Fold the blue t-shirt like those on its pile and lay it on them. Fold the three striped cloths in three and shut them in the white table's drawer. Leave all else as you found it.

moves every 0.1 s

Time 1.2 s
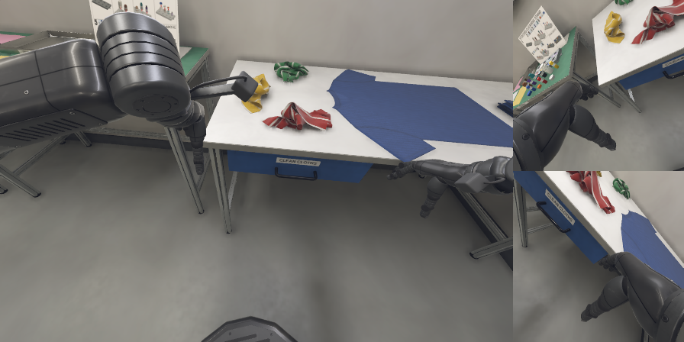C549 R602596319500600500481500598096t515488623i521606624m504606625r487607622l472604602e612494239 L472569325500600500519500402096t515512623i521394624m504394625r487393622l472396602e402537275 E489534

R499498499 L499499499
E490498
E465494
R500499499 E431489
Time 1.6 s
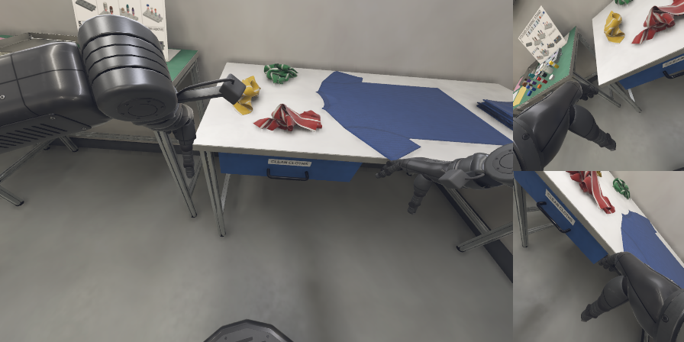C547 R595596326500600500474500597096t515488623i521606624m504606625r487607622l472604602e611494248 L464570322500600500526500403096t515512623i521394624m504394625r487393622l472396602e399537268 E485533

E402485
E388483
E393483
E418487
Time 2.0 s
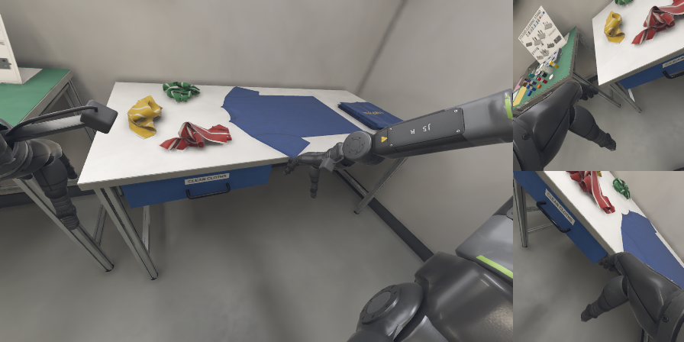C540 R544599357500600500435500576096t515488623i521606624m504606625r487607622l472604602e592497293 L427573297500600499565500424096t515512623i521394624m504394625r487393622l472396602e392540220 E459529

hold
hold
hold
hold
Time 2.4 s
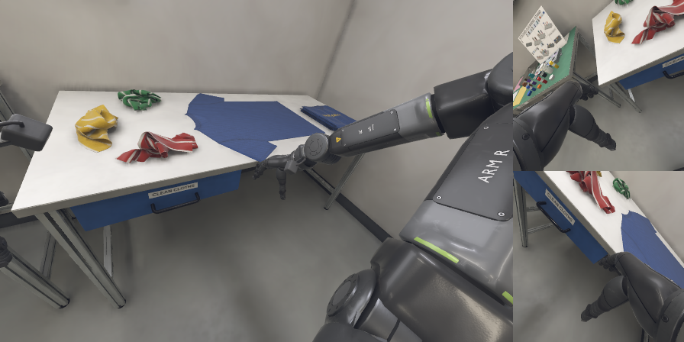C537 R529600361500600500427500568096t515488623i521606624m504606625r487607622l472604602e584498303 L420573289500600499573500432096t515512623i521394624m504394625r487393622l472396602e393540207 E452528

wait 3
E505505
E523526
E552558
E580590
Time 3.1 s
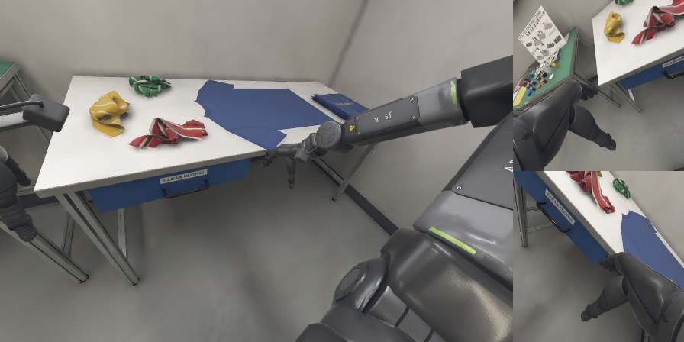C544 R539598359500600500433500574096t515488623i521606624m504606625r487607622l472604602e589496297 L425571296500600499567500426096t515512623i521394624m504394625r487393622l472396602e392538217 E457533

E598609
E598610
E581591
E551558
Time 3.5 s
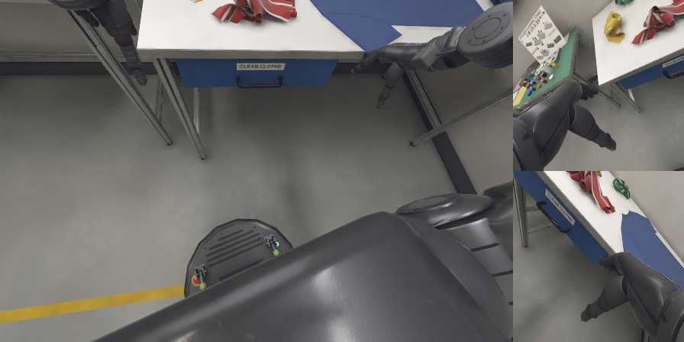C573 R586589341500600500466500594096t515488623i521606624m504606625r487607622l472604602e608487264 L456562326500600500534500406096t515512623i521394624m504394625r487393622l472396602e395529267 E480559

hold
hold
hold
hold
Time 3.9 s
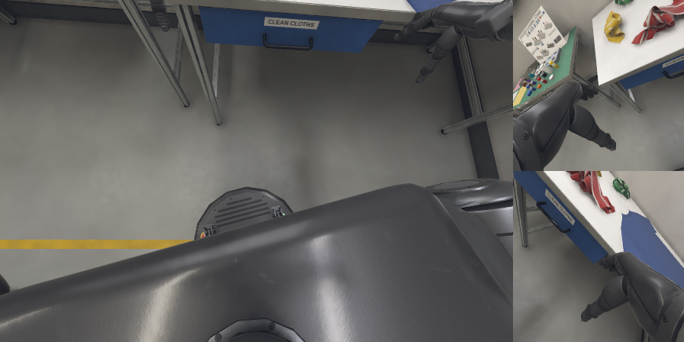C579 R595588335500600500474500597096t515488623i521606624m504606625r487607622l472604602e610485256 L464561332500600500526500403096t515512623i521394624m504394625r487393622l472396602e398528277 E485565

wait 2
R499498499 L500498499
R499494499e499495501 L500494498e502502501
R500487498501500500500e498487501 L500486497501500500500e503502500
R500479498e498479501 L499479497e505497498
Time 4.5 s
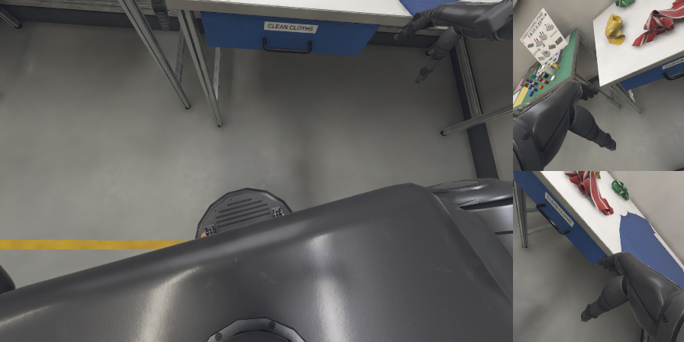C578 R594587336500600500474500597096t515488623i521606624m504606625r487607622l472604602e609486258 L464560333500600500526500403096t515512623i521394624m504394625r487393622l472396602e399532279 E485565

R500474498501500500500e498475501 L499475497501500500500e506492496
R499471498e497473501 L499472498e508490496
R499473499e498474502 L500474499e508488496
R499476500e499476503 L500477500e507486495
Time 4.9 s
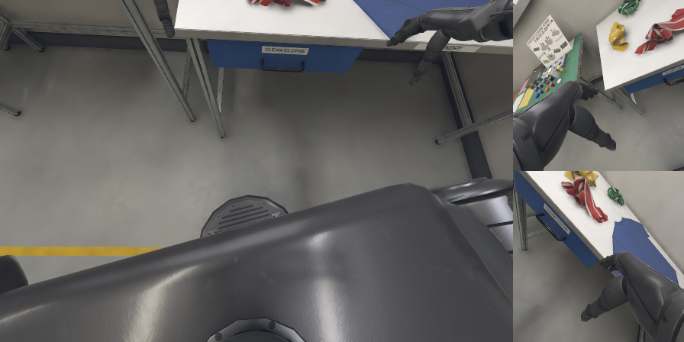C575 R592588344500600501474499597096t515488623i521606624m504606625r487607622l472604602e606487265 L462561340500600501526501403096t515512623i521394624m504394625r487393622l472396602e400539284 E485565

R500479499e500478503 L499479500e505485494
R499480499e500479502 L499480499e505486494
R499478499e500479502 L499479499e505486495
R499478499e500479502 L499479499e506486495
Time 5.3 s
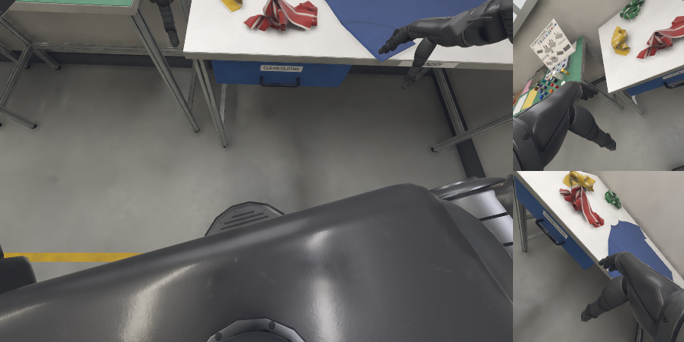C572 R590590350500600501474499597096t515488623i521606624m504606625r487607622l472604602e604488272 L460563346500600501526501403096t515512623i521394624m504394625r487393622l472396602e400544287 E485565

R500478499e499478502 L499478499e506486496
R500478499e498479502 L499479499e506487496
R499480500e499480502 L499482499e506488496
R499480500e499480503 L499481500e507488497
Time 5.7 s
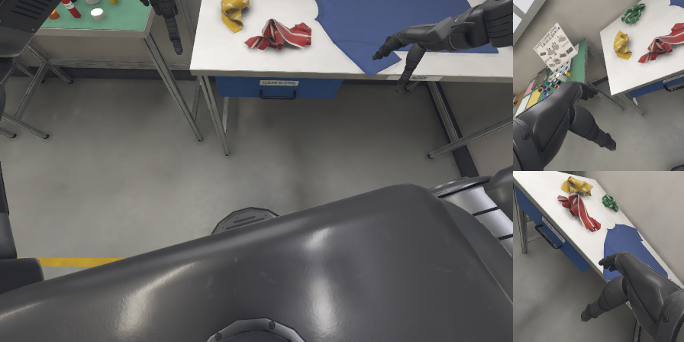C570 R589592354500600501474499596096t515488623i521606624m504606625r487607622l472604602e602488277 L459565350500600501526501403096t515512623i521394624m504394625r487393622l472396602e401547290 E485565

R499480499e499480503 L499481500e508490497
R499483499e500481504 L499484499499500500500e508492497
R499490499499500500500e501487505 L499491499e507498498
Le506505500
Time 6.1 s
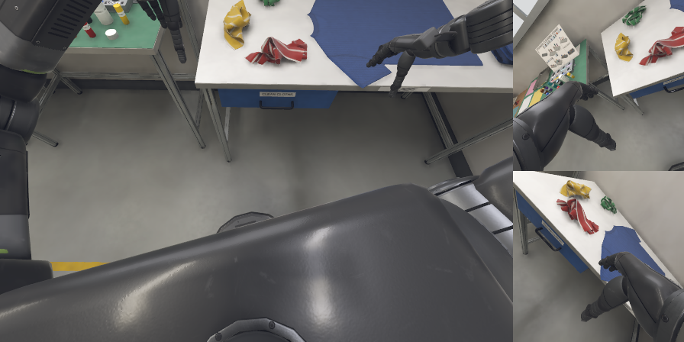C568 R588595359500600500474500596096t515488623i521606624m504606625r487607622l472604602e601490283 L457569355500600500526500404096t515512623i521394624m504394625r487393622l472396602e403554292 E485565

hold
hold
hold
hold
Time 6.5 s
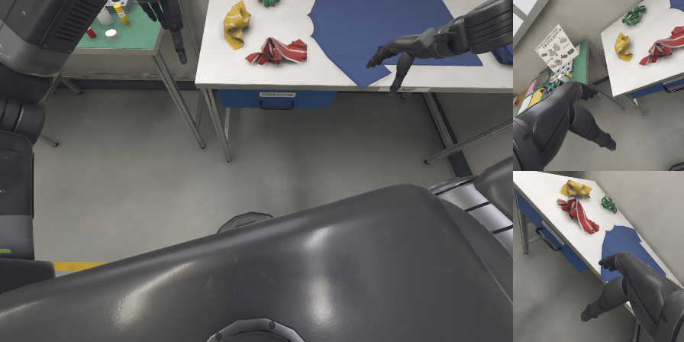C568 R588595358500600500474500596096t515488623i521606624m504606625r487607622l472604602e601490283 L457569354500600500526500404096t515512623i521394624m504394625r487393622l472396602e404555292 E485565

R495497496 L492501492e490497494
R489498494 L485505485e479496487
R482497492 L476509477e472502481
R478496490 L470511471e469509476
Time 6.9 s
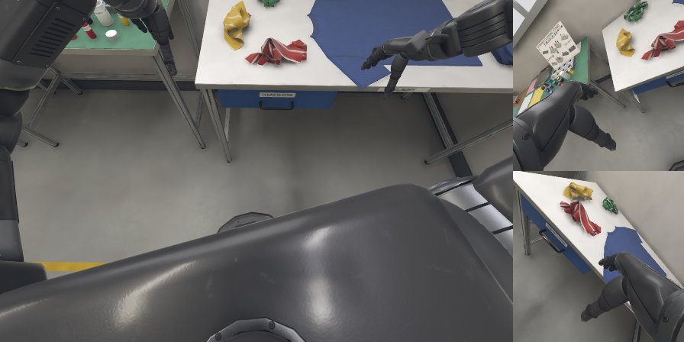C568 R583595356499600500474500596096t515488623i521606624m504606625r487607622l472604602e600489283 L450572348500600500526500404096t515512623i521394624m504394625r487393622l472396602e396555287 E485565

R475496489 L467512469e467512471
R475497489 L467512468
R477498489500500499500 L468513468
R477498489 L468513469
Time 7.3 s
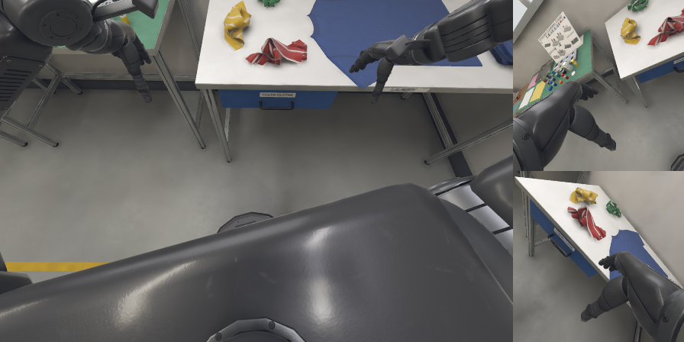C568 R573595352500600500474500597096t515488623i521606624m504606625r487607622l472604602e597486283 L437578335500600500526500404096t515512623i521394624m504394625r487393622l472396602e383560274 E485565

R476497489 L468513469
R475497489 L468513469
R475497489 L468513469
R476497489 L467513469
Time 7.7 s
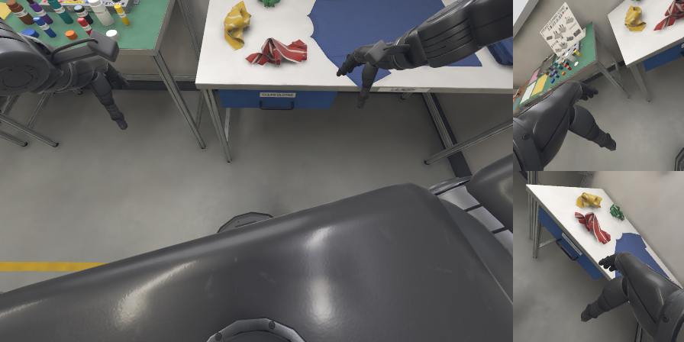C568 R563594348501600500474500597096t515488623i521606624m504606625r487607622l472604602e593484284 L423584322500600500526500404096t515512623i521394624m504394625r487393622l472396602e372563255 E485565

R476497489e497499500 L467513469500500499500
R477498489e500501500 L468513469
R477498490e500501502 L469513469500500500500
R478498490 L470512470
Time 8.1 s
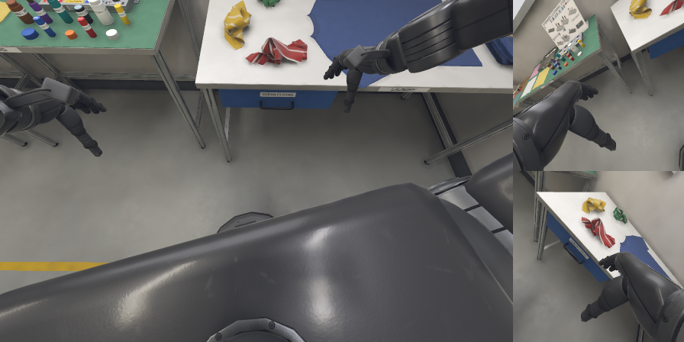C568 R553593344501600500474500597096t515488623i521606624m504606625r487607622l472604602e592483284 L410590308500600500526500404096t515512623i521394624m504394625r487393622l472396602e364560230 E485565

R482498492 L476510476
R487499495e502502503 L482507483
R493499498e504503501 L491504492
Re503502500 L498501498
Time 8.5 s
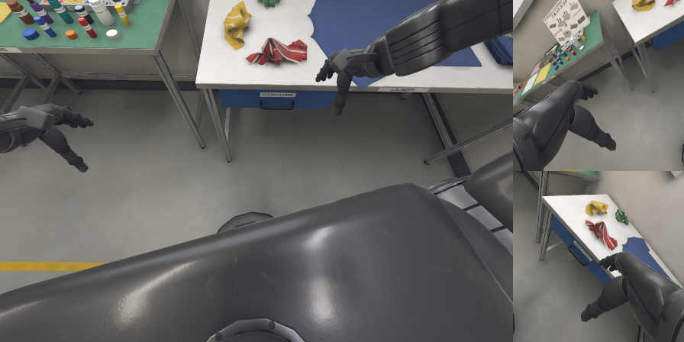C568 R548592341501600500474500597096t515488623i521606624m504606625r487607622l472604602e592484286 L403593302500600500526500404096t515512623i521394624m504394625r487393622l472396602e364553214 E485565

Re501500500
Re500500500
R500500500501500500500
hold
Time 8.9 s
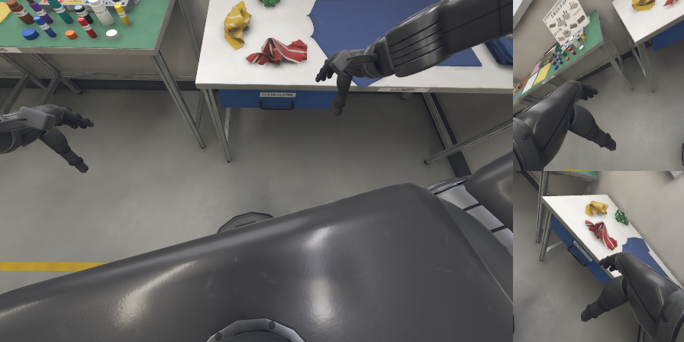C568 R548593341501600501474500596096t515488623i521606624m504606625r487607622l472604602e593484286 L403593302500600500526500404096t515512623i521394624m504394625r487393622l472396602e364553214 E485565

B500499500
B502495499
B504489498
B505483497
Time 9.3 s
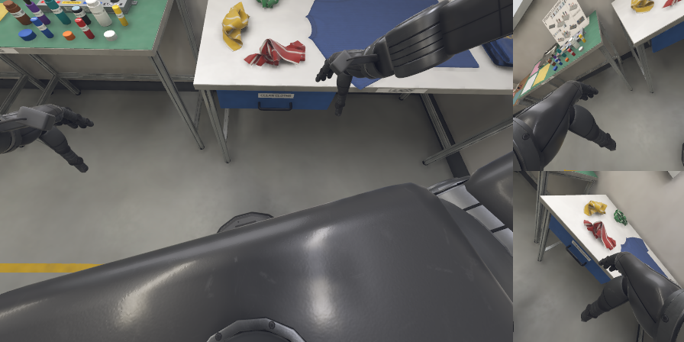C568 R548592342501600501474499596096t515488623i521606624m504606625r487607622l472604602e593485286 L404593302501600500526500404096t515512623i521394624m504394625r487393622l472396602e364553214 E485565

B507478495
B509472494
B510467493
L500499501 B511462493
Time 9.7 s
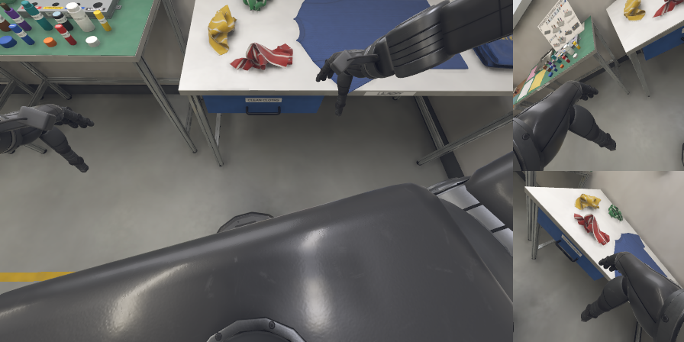C568 R548593342501600501474499597096t515488623i521606624m504606625r487607622l472604602e592485285 L404593302500600500526500404096t515512623i521394624m504394625r487393622l472396602e362553213 E485565

B513457491
B515452490
B516449490
B517445489
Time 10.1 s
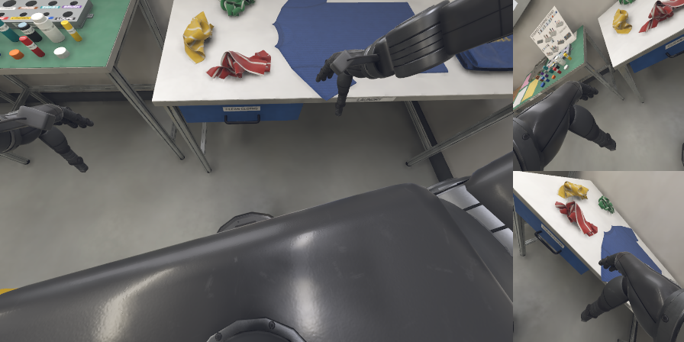C568 R548593342501600501474499597096t515488623i521606624m504606625r487607622l472604602e594485286 L403593302500600500526500404096t515512623i521394624m504394625r487393622l472396602e364553215 E485565

B518442488
B519438488
B519435488
B520434487
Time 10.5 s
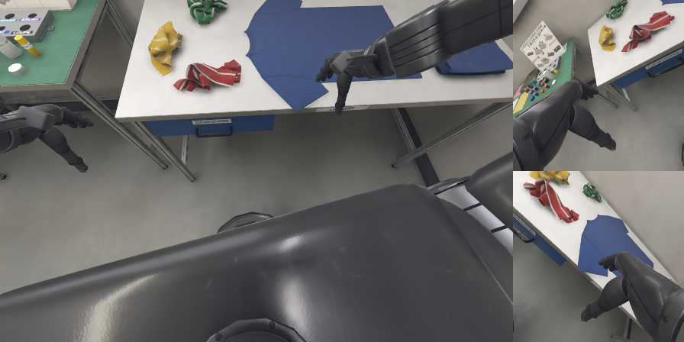C568 R548593341501600501474499597096t515488623i521606624m504606625r487607622l472604602e590485284 L403593302500600500526500404096t515512623i521394624m504394625r487393622l472396602e361553211 E485565

B521432486
B521431486
B521430486
B521430486
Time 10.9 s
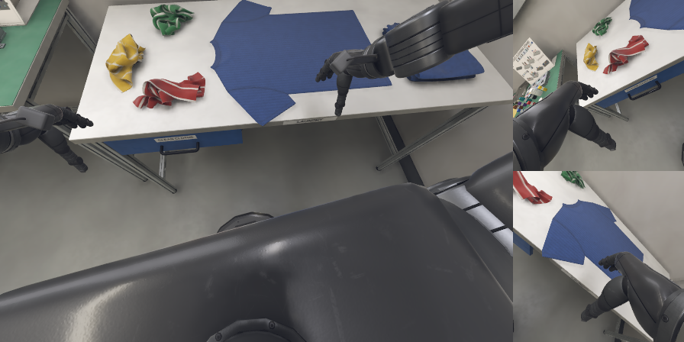C568 R548593341501600501474499597096t515488623i521606624m504606625r487607622l472604602e589484284 L403593302500600500526500404096t515512623i521394624m504394625r487393622l472396602e360553211 E485565

B521430486
B521430486
B521430486
B521432486
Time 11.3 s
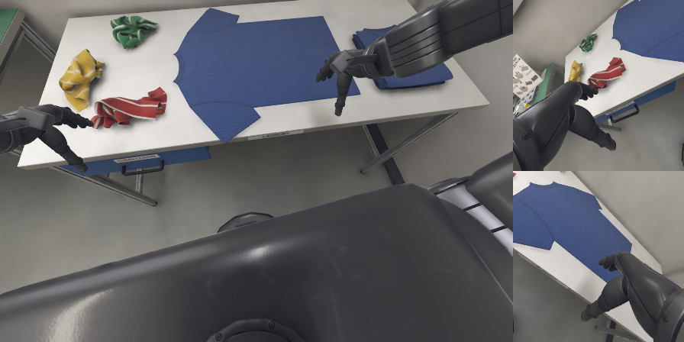C568 R548593341501600501474499597096t515488623i521606624m504606625r487607622l472604602e589484284 L403593302500600500526500404096t515512623i521394624m504394625r487393622l472396602e360553211 E485565

B520435487
B519438488
B518440488
B518442488
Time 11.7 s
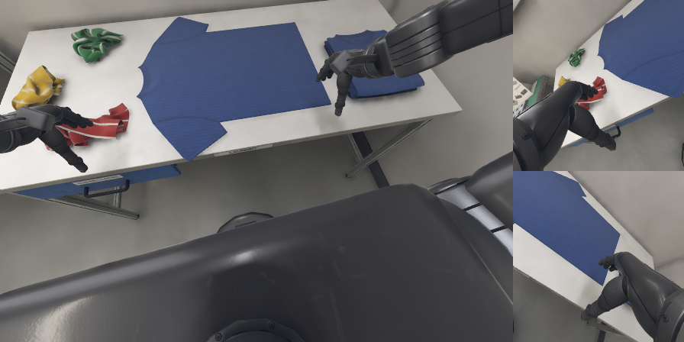C568 R548593341501600501474499597096t515488623i521606624m504606625r487607622l472604602e590484284 L403593302500600500526500404096t515512623i521394624m504394625r487393622l472396602e361553212 E485565

B516447489
B515451490
B514456491
B512461492
